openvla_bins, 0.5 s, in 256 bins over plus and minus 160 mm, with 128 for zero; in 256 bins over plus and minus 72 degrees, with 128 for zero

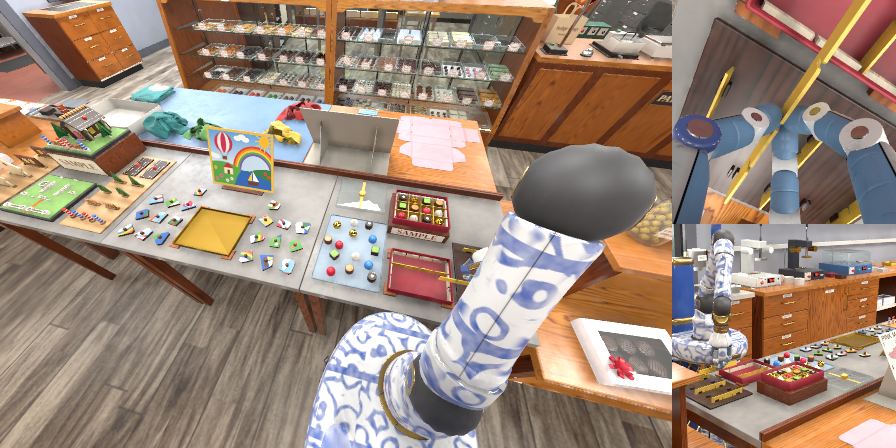R 416 176 679, -1 67 74, 22 -72 66, 0, tips 0 -10 146, 6 4 146, -6 4 146. Base. Camera 714, 0 -61 -80

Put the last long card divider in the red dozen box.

44 114 140 128 130 127 0 128 128 128 128 128 128 128 128 128 128 128 128
